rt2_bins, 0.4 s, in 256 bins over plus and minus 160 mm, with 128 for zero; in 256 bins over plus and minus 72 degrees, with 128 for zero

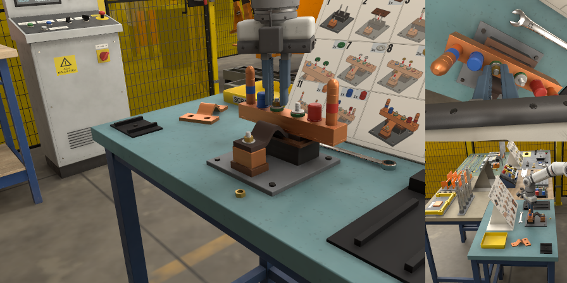R 613 -313 951, 1 -1 -100, 68 -74 1, 12. Base. Camera 253 -817 1120, 40 84 -36, 89 -45 -6

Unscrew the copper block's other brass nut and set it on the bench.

0 128 128 128 128 129 215 255 128 128 128
